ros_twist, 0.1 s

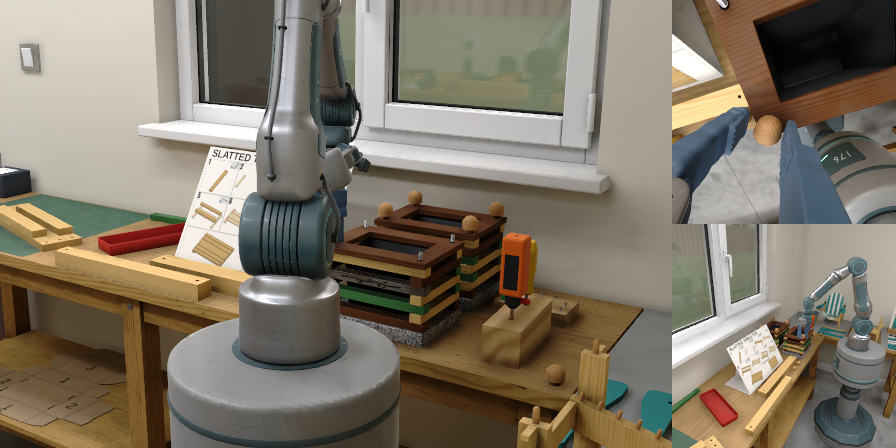R 422 19 187, -1 0 -100, -82 -58 1, 43. Base. Camera -1130 -325 647, 94 21 -27, 21 -98 0

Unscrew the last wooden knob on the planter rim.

twist: {linear: {x: -0.004, y: 0.043, z: -0.005}, angular: {x: -0.03, y: -0.01, z: -2.23}}
gripper: {position: 0.043}
cmd_vel: {linear: {x: 0.000, y: 0.000}, angular: {z: 0.00}}
